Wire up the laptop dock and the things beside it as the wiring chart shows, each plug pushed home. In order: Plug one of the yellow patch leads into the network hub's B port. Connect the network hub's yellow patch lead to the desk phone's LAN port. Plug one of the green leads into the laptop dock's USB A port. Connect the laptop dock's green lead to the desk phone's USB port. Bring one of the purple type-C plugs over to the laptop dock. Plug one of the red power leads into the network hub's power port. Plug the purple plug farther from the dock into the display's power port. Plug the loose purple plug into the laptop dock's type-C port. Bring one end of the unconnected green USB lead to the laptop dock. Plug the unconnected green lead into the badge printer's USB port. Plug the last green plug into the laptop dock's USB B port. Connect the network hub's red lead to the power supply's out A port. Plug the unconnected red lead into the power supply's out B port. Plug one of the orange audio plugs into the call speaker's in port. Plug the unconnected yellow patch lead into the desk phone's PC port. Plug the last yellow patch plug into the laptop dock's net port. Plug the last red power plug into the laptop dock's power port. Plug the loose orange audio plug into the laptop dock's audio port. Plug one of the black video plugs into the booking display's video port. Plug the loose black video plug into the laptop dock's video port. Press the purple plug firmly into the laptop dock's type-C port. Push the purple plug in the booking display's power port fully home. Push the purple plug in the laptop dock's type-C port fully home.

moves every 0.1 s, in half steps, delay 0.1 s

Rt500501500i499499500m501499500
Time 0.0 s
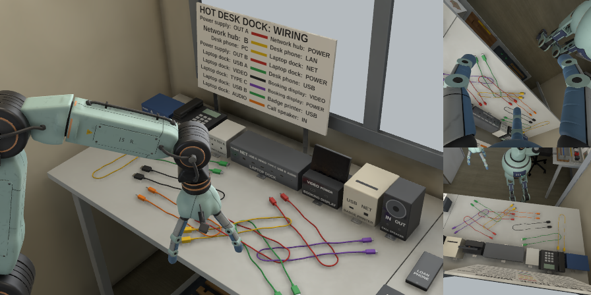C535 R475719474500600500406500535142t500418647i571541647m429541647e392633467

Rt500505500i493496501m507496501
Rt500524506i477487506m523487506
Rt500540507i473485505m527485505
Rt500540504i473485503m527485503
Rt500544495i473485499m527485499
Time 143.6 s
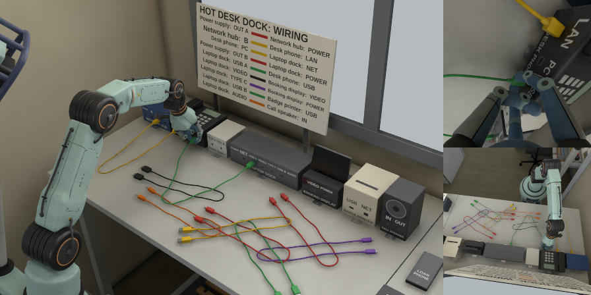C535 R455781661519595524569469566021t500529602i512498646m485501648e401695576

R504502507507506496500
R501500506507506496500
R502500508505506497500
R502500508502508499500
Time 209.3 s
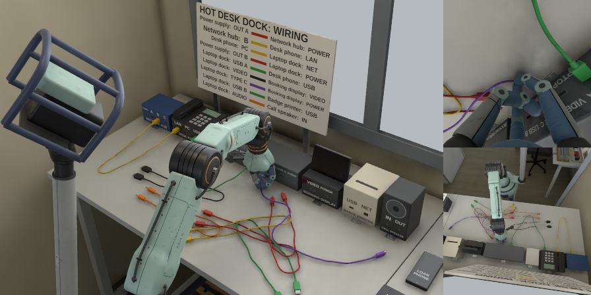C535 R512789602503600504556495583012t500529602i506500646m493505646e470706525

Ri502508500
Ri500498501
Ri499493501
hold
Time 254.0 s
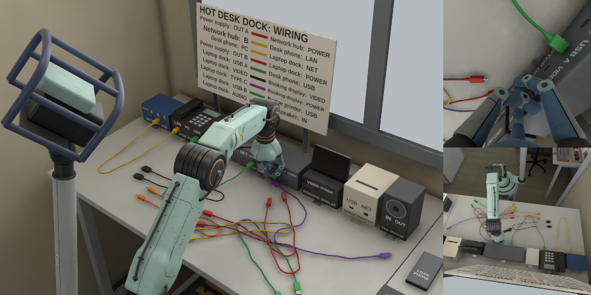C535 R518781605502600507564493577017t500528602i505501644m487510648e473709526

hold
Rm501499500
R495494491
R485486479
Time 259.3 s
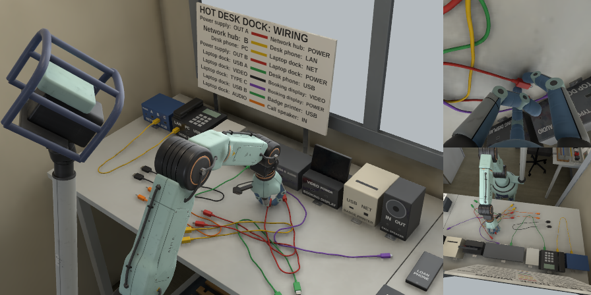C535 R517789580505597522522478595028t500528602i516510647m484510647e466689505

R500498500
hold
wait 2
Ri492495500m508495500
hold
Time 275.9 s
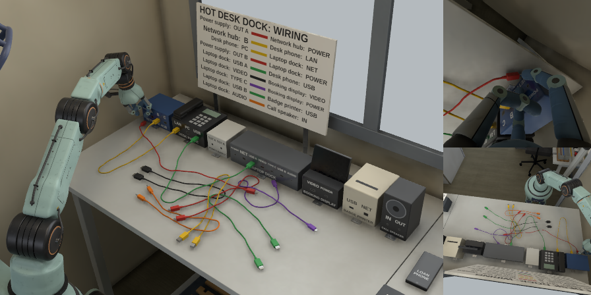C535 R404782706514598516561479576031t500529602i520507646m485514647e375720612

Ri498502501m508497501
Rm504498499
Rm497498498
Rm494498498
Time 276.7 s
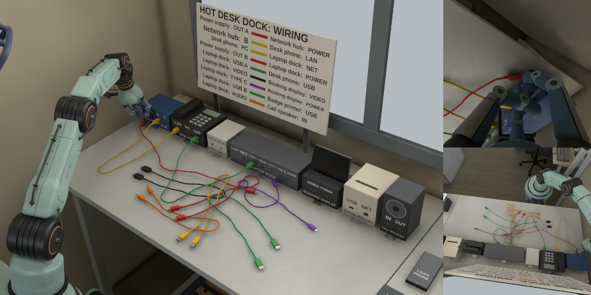C535 R403782705514598516560478577028t500528602i517510647m484510647e375718610

R498498480518456492500
R507498484520452491500
R511498491518456494500
R511500496511470496500
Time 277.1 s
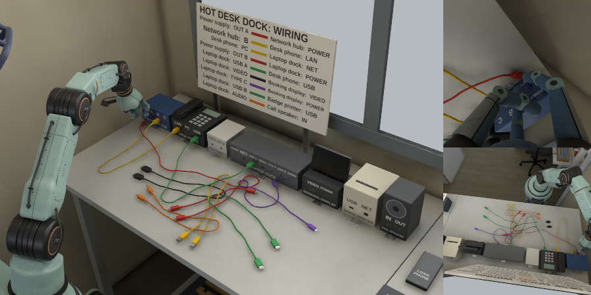C535 R403781701512594532533465588029t500529602i517510647m484510647e376704600

R511502498508484498500
R505500501
R503500501500498500500
hold
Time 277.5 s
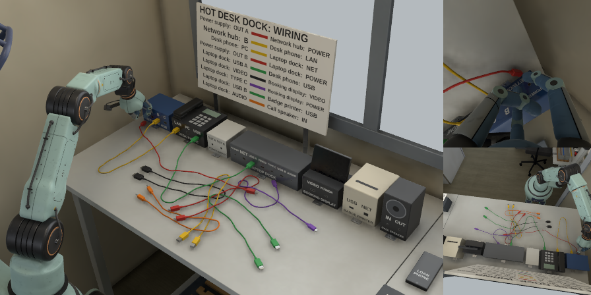C535 R405781701510592538523461589028t500528602i517510647m484510647e377701596

hold
hold
R500502500
R500506500497502502500
R500510500495504503500
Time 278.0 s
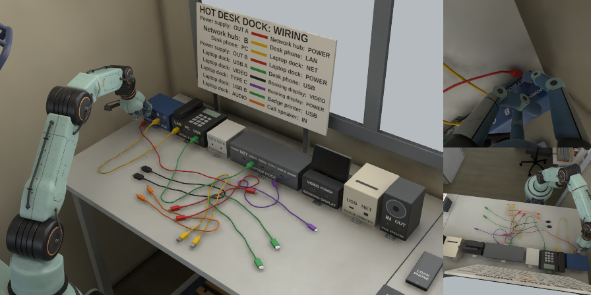C535 R405781701509592538523461589029t500529602i517510647m484510647e378702596

R500512500494504501500
R500512500494504501500
R500512500494504501500
R500510500494504501500
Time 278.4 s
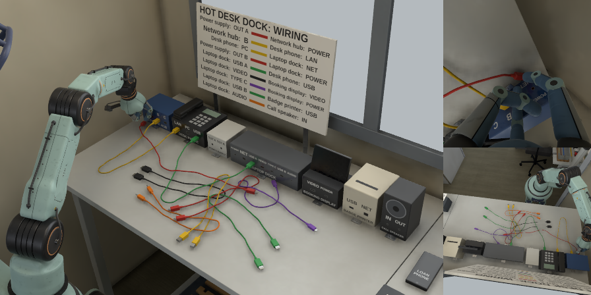C535 R405784701509594533526466590029t500528602i517510647m484510647e378704599

R497510499494504501500
R498512501
R500512500
R502510499
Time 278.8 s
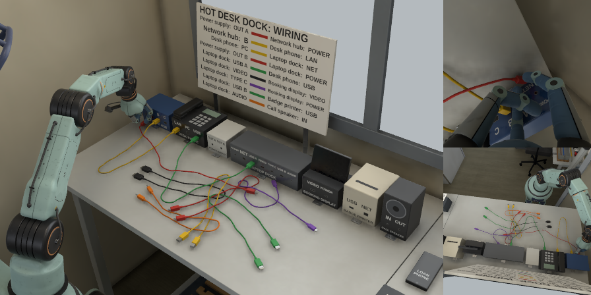C535 R404786701509595530528469591029t500528602i517510647m484510647e378706601

R500510500
R500512500
R500512500
R500510500
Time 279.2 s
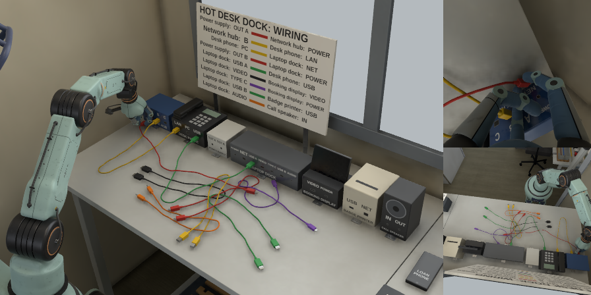C535 R405789701509595530528469591029t500529602i517510647m484510647e378707601

R500510500
R500508500
R500500500i499500500m499499500
Ri499499500
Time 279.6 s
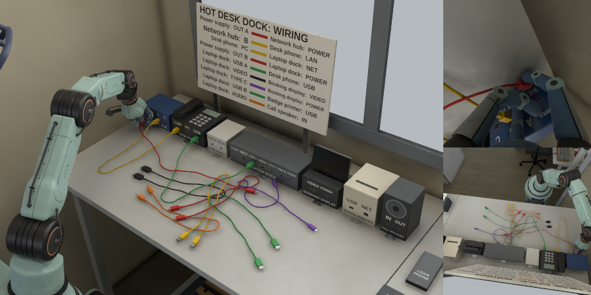C535 R405790701509595530528469591029t500528602i517510647m484510647e378707601

hold
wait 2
Ri501500499
hold
R500498500i501500500m500501500
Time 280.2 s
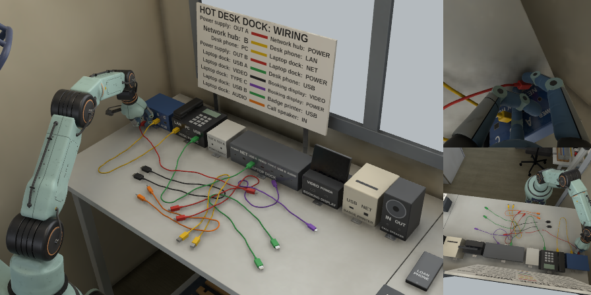C535 R405790701509595530528469591028t500528602i516509646m483509647e378707601

hold
R500498500
hold
hold
Ri491495500m508495500
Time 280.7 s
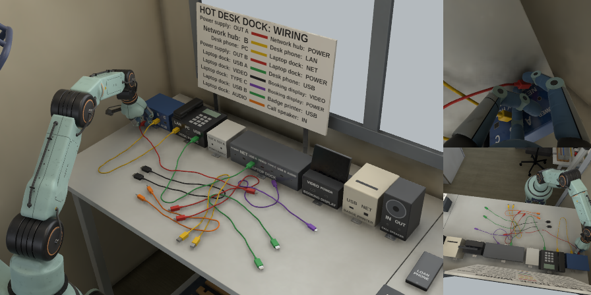C535 R405789701509595530528469591029t500529602i517510647m483510647e378707601

hold
hold
Ri493497498m508496498
Ri489496496m511494496
Ri486495495m515493494
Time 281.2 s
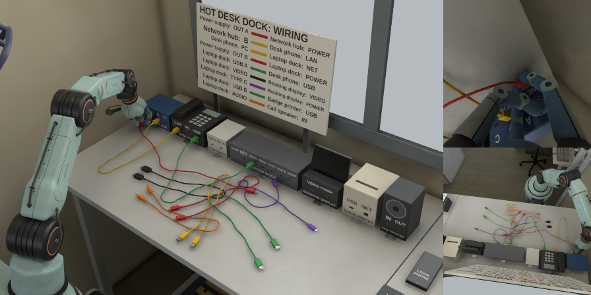C535 R405789701509595530528469591021t500528602i513506648m488506648e378707601

Ri483495493m518493492
Ri480496491m520493490
Ri478497488m522495487
hold
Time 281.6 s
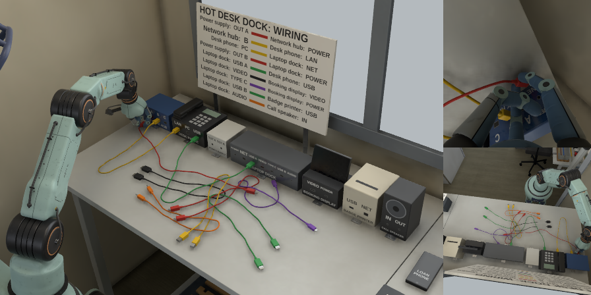C535 R405789701509595530528469591019t500528602i512504648m488504649e378707601

hold
R496498498500502500500
R492492493500508500500
R486480496500526500500
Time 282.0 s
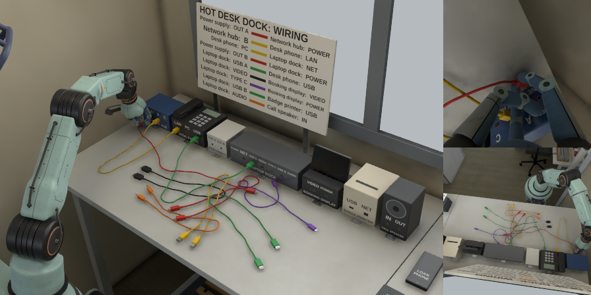C535 R404789701510595530530469590019t500528602i512503648m488503648e378707601

R482472501498542501500
R485474506498544501500
R491478512500538500500
R498486513500522500500
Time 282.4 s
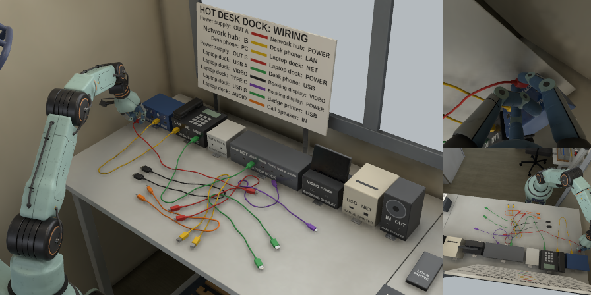C535 R401783701517595525554469578019t500528602i511503648m488503648e375706601

R503494510500508500500
R504498507
hold
hold
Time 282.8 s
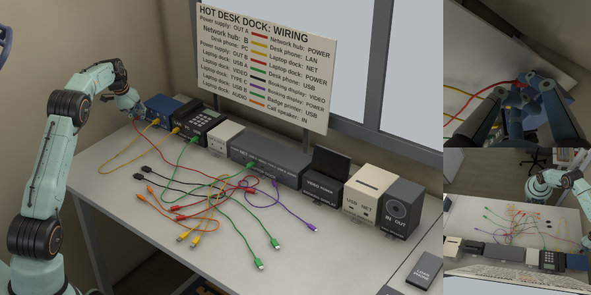C535 R402782703519595524559469574019t500529602i511503648m488503648e374708604

hold
hold
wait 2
R500502500504500495500
R498502501509502488500
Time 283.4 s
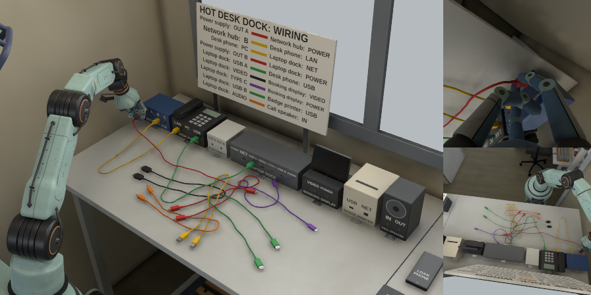C535 R402782703519595524559469574019t500528602i511503648m488503648e374708604

R497502499513502483500
R497504499515502482500
R498502501513502486500
R500500504506500494500
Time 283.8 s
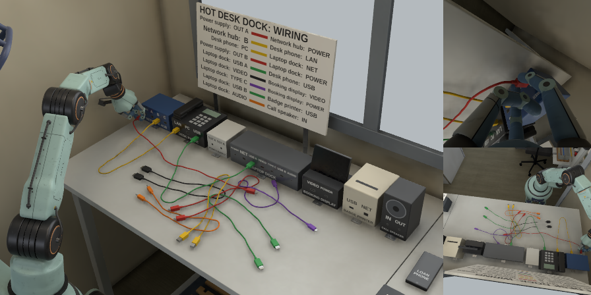C535 R402783703530590532556456570019t500529602i511503648m488503648e372704600

R505500504
R506500503
R505500504
R503500505
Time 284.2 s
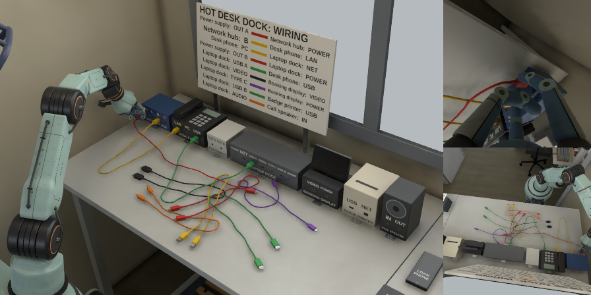C535 R402783704532588534555453569019t500528602i511503648m488503648e372703600

R504500507
R504500507
hold
R499500498
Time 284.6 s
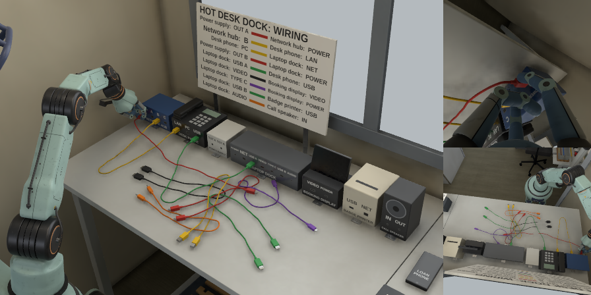C535 R403782705532588534555453569018t500529602i511502647m489502647e372704601

R499500498
hold
hold
hold
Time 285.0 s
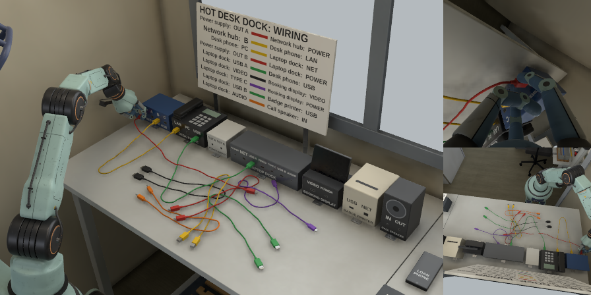C535 R403782705532588534555453569018t500528602i511502647m489502647e372704601

hold
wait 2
R501502502500496500500
R504502502500494500500
R506502503500492500500
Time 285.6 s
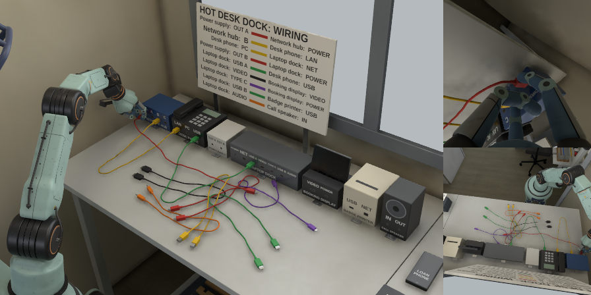C535 R403783705531588535554453570018t500529602i511502647m488501647e372704601

R506502503500492500500
R506502503500492500500
R506502503500494500500
R507502505500494500500
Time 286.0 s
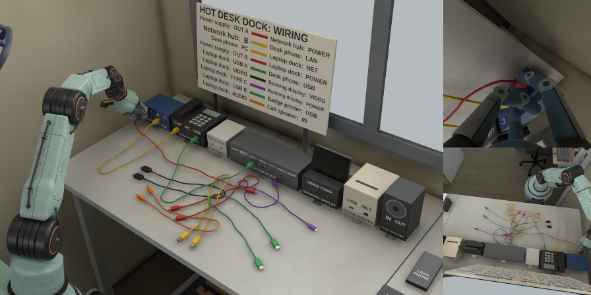C535 R404783705529588536550453573018t500528602i511501647m488500647e373704600

R507502505500494500500
R506502506500498500500
R503502505502504499500
R501502506502506499500
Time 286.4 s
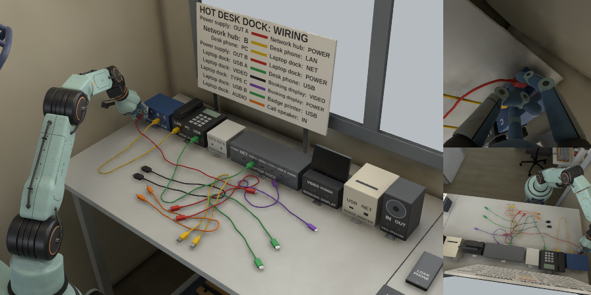C535 R405783706529588537548453574018t500528602i511500646m488499646e373704600

R501500506500508500500
R503502505500508500500
R503502505500506500500
R501502506500506500500
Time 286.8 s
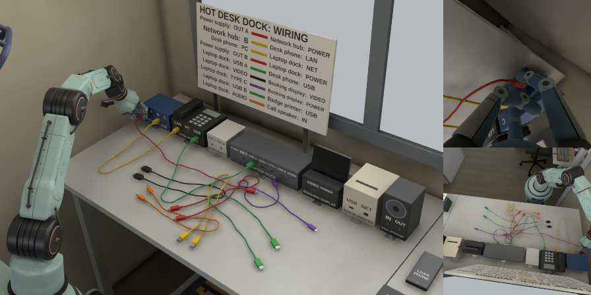C535 R404783706531588536552453572018t500529602i511500646m488499646e373705601

R501502506500506500500
R502500503500502500500
R504500502500496500500
R505500501500494500500
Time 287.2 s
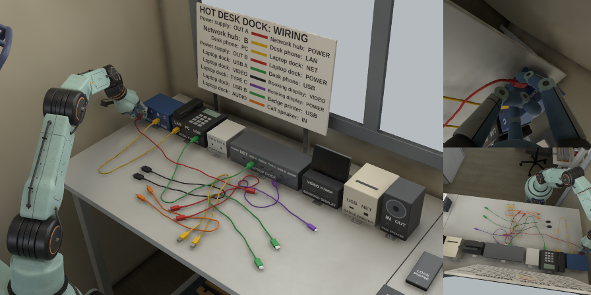C535 R404783706531588535553453571018t500528602i511500646m488499646e372705602

R505500501500494500500
R505500501500494500500
R505502501500492500500
R505502501502492499500
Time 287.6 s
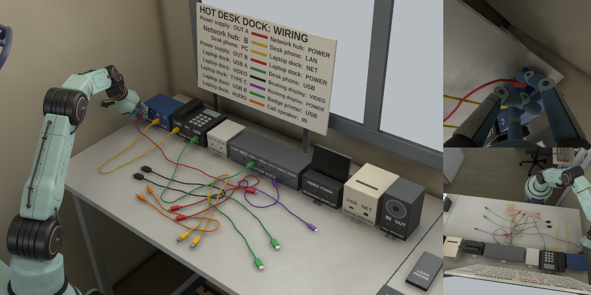C535 R404783706529588536550454573018t500529602i511500646m488499646e373705601

hold
R504502502500500500500
R503502505500504500500
R501500506500508500500
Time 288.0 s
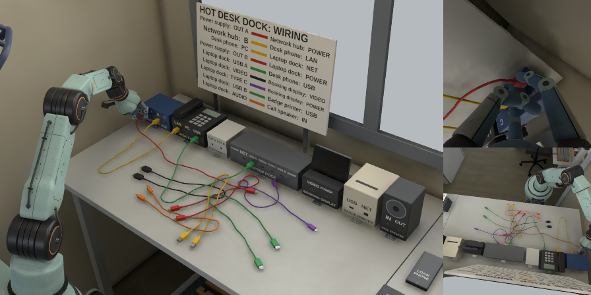C535 R405783706529588537548453574018t500528602i511500646m488499646e373704600

R500500504500508500500
R502502503500506500500
R503502505500504500500
hold
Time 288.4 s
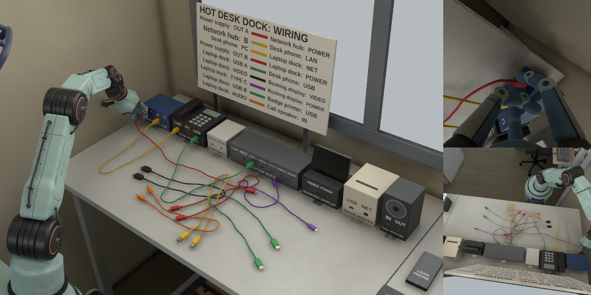C535 R404783706531588536552453572018t500528602i511500646m488499646e373705601

R504502502500500500500
R504500502500498500500
R504500502500496500500
hold
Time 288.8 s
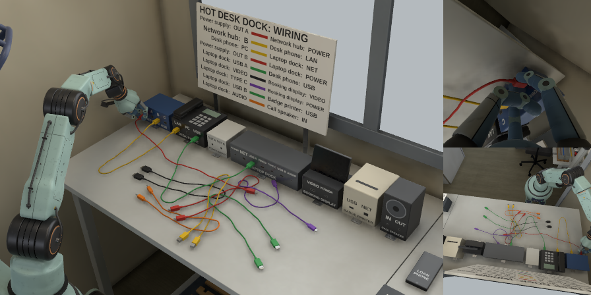C535 R404783706530588536551453572018t500529602i511500646m488499646e373705601

hold
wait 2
R503500501
R502500499
R500502500
